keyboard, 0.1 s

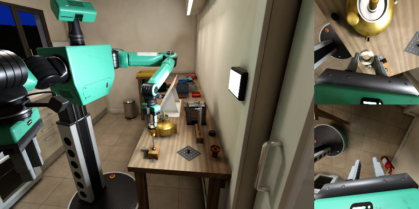R -283 241 277, 0 100 -1, 28 0 -96, 34. L -52 447 851, 0 100 0, 71 -1 -70, 41. Base. Camera 566, -2 36 93, 100 5 0

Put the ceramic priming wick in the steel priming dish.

L> d11 r21 w13 x6
